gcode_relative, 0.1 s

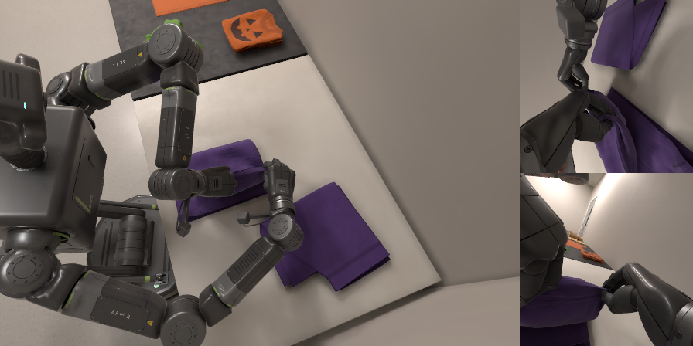R 567 39 897, -17 60 -78, 20 80 57, 0, tips 18 50 120, 20 60 127, 4 53 124, -13 50 122, -28 52 110. L 431 -4 898, -11 39 -92, -99 -4 11, 0, tips 15 -46 122, 26 -58 126, 4 -60 126, -13 -53 122, -27 -53 109. Base. Camera 509 -327 1682, 4 42 -91, 100 -7 2

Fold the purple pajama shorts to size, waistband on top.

T1 G91 G1 X1.5 Y-6.3 Z-5.8 A0.6 B0.5 C0.1 S0.0
T2 G91 G1 X2.2 Y-5.6 Z-5.4
